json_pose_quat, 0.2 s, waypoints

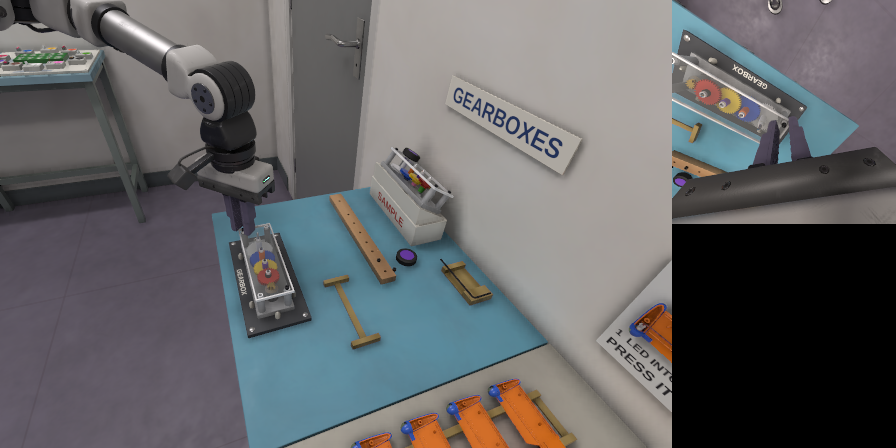R 578 -176 66, -1 0 -100, -7 100 0, 15. Base. Camera 241 -512 444, 70 33 -63, 47 -88 5
{"arm": {"position": [0.578, -0.176, 0.066], "rotation": [0.004, 0.036, -0.999, 0.002], "gripper": 0.015}, "base": [0.000, 0.000, 0.000]}

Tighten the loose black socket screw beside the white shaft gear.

{"arm": {"rotation": [0.002, 0.290, -0.957, 0.003]}}
